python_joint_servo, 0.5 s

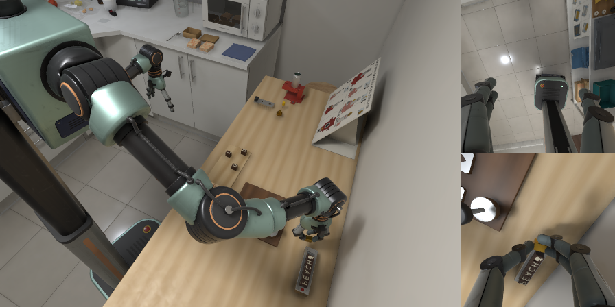R joints -7 61 66 64 -70 21, 352 -666 980, 2 -4 -100, 74 -67 4, 10, tips 0 -15 145, 12 7 143, -12 17 147. L joints 11 -9 93 -9 -104 89, 473 185 989, 0 0 -100, 0 -100 0, 126, tips 0 75 145, 12 -74 147, -12 -74 147. Torso joints 932. Base. Camera -92 -688 1789, 51 40 -76, 65 -76 3
right.servo_j([-0.122, 1.067, 1.156, 1.115, -1.229, 0.363])
right.gripper.move(0.010)
right.move_thumb(0.000, -0.015, 0.145)
right.move_index(0.012, 0.007, 0.143)
right.move_middle(-0.012, 0.017, 0.147)
left.servo_j([0.188, -0.155, 1.630, -0.156, -1.817, 1.562])
left.gripper.move(0.126)
left.move_thumb(0.000, 0.075, 0.145)
left.move_index(0.012, -0.074, 0.147)
left.move_middle(-0.012, -0.074, 0.147)
torso.move(0.932)
base.move(0.000, 0.000, 0.000)

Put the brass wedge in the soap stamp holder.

right.servo_j([-0.093, 1.065, 1.028, 1.134, -1.190, 0.372])
right.gripper.move(0.000)
right.move_thumb(0.000, -0.008, 0.141)
right.move_index(0.012, 0.008, 0.143)
right.move_middle(-0.012, 0.006, 0.143)
left.servo_j([0.189, -0.154, 1.629, -0.155, -1.817, 1.562])
